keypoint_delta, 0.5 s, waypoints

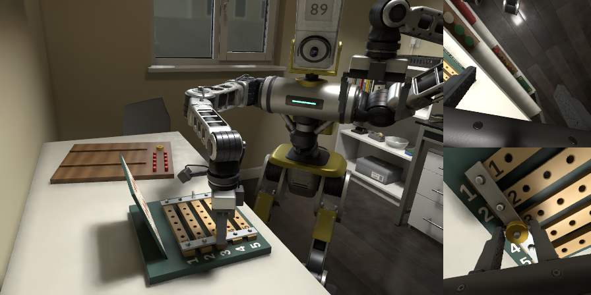R 15 431 607, 0 100 0, -4 0 100, 36. L 347 165 720, 0 100 0, 90 0 -45, 110. Base. Camera 486, 1 35 94, 100 -4 0

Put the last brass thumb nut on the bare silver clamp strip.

R483467540507500500494500498 B500500500
